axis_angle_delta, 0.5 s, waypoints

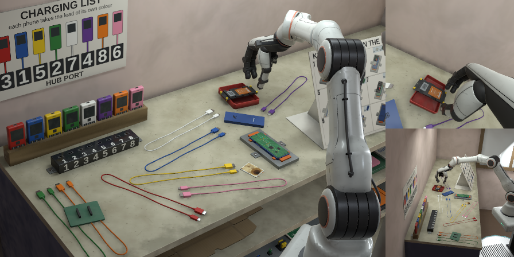R 578 -582 78, 2 0 -100, 82 -58 2, 44, tips 21 34 177, 34 99 178, 9 99 178, -14 57 94, -30 55 85. Camera -144 1156 1139, 39 -72 -57, -85 -52 8

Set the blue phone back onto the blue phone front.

position: -9.1 11.3 -1.3; rotation: 0.01 0.02 -1.00 29.2; gripper: 4.3; thumb: 0.0 0.0 0.0; index: 0.0 0.0 0.0; middle: 0.0 0.0 0.0; ring: 0.0 0.0 -0.1; little: 0.1 0.0 -0.1
